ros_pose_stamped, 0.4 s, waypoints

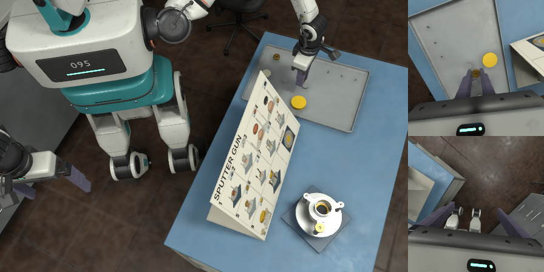R 433 -79 358, 0 0 -100, 0 -100 0, 128. L 34 623 75, 0 0 -100, 79 -61 0, 24. Base. Camera 726 337 1127, -44 -6 -89, 9 99 -12
right_pose: {position: {x: 0.4331, y: -0.0791, z: 0.3578}, orientation: {x: 1.000, y: 0.000, z: 0.001, w: 0.000}}
right_gripper: {position: 0.1280}
left_pose: {position: {x: 0.0339, y: 0.6232, z: 0.0753}, orientation: {x: -0.898, y: -0.440, z: 0.001, w: 0.002}}
left_gripper: {position: 0.0236}
base: {forward: 0.0000, left: 0.0000, turn_left: 0.000}

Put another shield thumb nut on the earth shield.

right_pose: {position: {x: 0.4333, y: -0.0800, z: 0.3577}, orientation: {x: 1.000, y: 0.000, z: 0.000, w: 0.000}}
left_pose: {position: {x: 0.1510, y: 0.6243, z: 0.0996}, orientation: {x: -0.728, y: -0.686, z: 0.001, w: 0.001}}
left_gripper: {position: 0.0000}
